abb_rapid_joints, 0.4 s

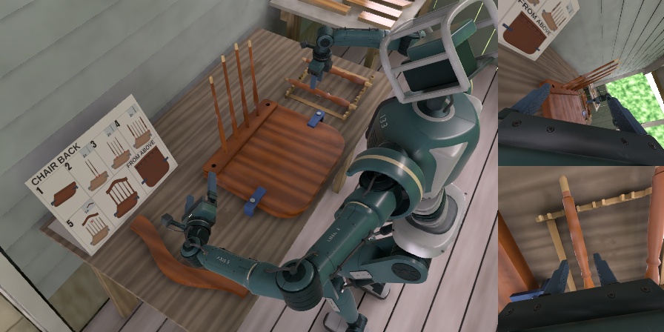R joints 62 60 -67 91 76 -88 28, 482 -364 816, 2 0 -100, 1 -100 0, 46. L joints 68 83 -92 85 11 56 -61, 490 371 946, 55 -83 -8, -44 -37 82, 110. Torso joints 332. Base. Camera -8 919 1951, 33 -53 -78, -84 -54 1
T_ROB_R: MoveAbsJ [61.9,60.0,-66.5,91.1,75.6,-87.9,27.8], vmax, fine, tool0;
T_ROB_R: g_MoveTo 46.3;
T_ROB_L: MoveAbsJ [68.0,83.3,-92.2,85.4,10.9,55.6,-60.7], vmax, fine, tool0;
T_ROB_L: g_MoveTo 110.0;
Set_torso [332.1];
Set_base [0.0,0.0,0.0];

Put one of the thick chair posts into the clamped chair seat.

T_ROB_R: MoveAbsJ [57.3,58.2,-67.9,87.7,72.9,-82.0,26.7], vmax, fine, tool0;
Set_base [-0.2,0.0,0.0];
